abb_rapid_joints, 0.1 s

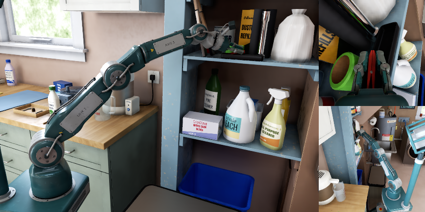R joints 61 40 32 -18 37 -127, 367 -698 1349, 30 -91 -30, -83 -9 -55, 15. Base. Camera -725 -519 1459, 94 13 -33, 15 -99 2
MoveAbsJ [60.8,39.7,32.4,-17.8,37.0,-127.4], vmax, fine, tool0;
g_MoveTo 14.8;
Set_base [0.0,0.0,0.0];

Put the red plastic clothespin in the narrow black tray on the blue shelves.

MoveAbsJ [60.8,39.5,32.7,-17.9,36.6,-127.4], vmax, fine, tool0;
g_MoveTo 27.1;
Set_base [-0.1,-0.1,0.0];
